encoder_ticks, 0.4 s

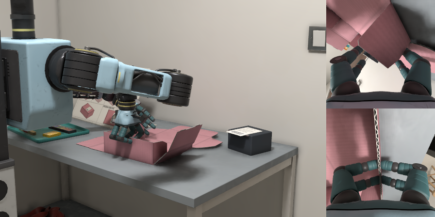R joints 76 22 -90 100 -104 87 77, 414 -19 45, 0 0 -100, -100 -4 0, 0, tips 19 -8 105, 19 5 103, -19 6 104, -19 -7 104. L joints 59 32 -65 62 -67 53 62, 621 79 65, 23 -79 -58, 63 57 -53, 75, tips 18 46 131, 19 -45 131, -19 -45 131, -19 45 131. Torso joints 647. Base. Camera -595 -1122 485, 72 67 -20, 68 -73 0
2908,2298,1022,3191,863,3035,2920,0,19,-8,105,19,5,103,-19,6,104,-19,-7,104,2716,2411,1311,2754,1288,2651,2750,75,18,46,131,19,-45,131,-19,-45,131,-19,45,131,647,0,0,2048

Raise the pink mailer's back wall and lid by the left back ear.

2903,2301,1021,3193,857,3031,2946,0,19,-4,103,19,-3,97,-19,-4,95,-19,3,96,2668,2472,1359,2855,1334,2656,2655,62,18,44,131,19,-45,131,-19,-45,132,-19,45,131,647,0,0,2048
